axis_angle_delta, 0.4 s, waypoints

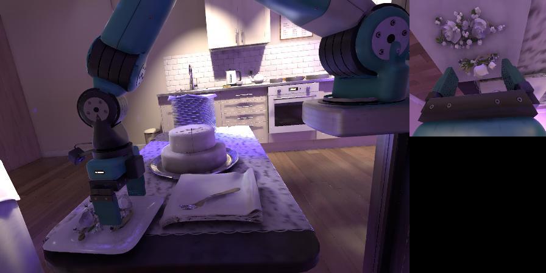R 696 -25 51, 0 0 -100, -10 -99 0, 88. Camera 492 341 266, 9 -96 -25, -99 -7 -9

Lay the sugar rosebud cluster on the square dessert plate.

position: 0.0 0.0 7.4; rotation: -0.25 0.94 0.23 0.3
